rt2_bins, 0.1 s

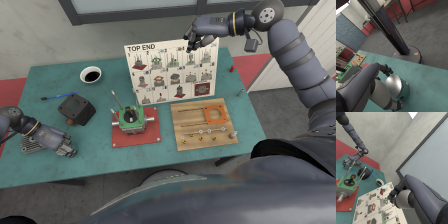R 500 -202 353, 21 37 -91, 45 78 42, 0, tips 7 45 123, 18 47 124, 6 43 74, -10 40 66, -22 39 59. L 396 365 54, 0 0 -100, 67 74 0, 80, tips 15 1 124, 23 -94 125, 6 -94 125, -10 -40 66, -21 -39 60. Base. Head -16 63. Camera 111 -17 732, 43 -12 -89, -27 -96 0

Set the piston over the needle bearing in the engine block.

0 128 128 128 128 128 128 255 128 128 128 128 128 128 128 128 128 128 128 128 128 128 128 128 128 128 128 128 128 65 128 124 128 128 131 128 128 131 128 128 128 128 128 128 128 128 128 128 128 128
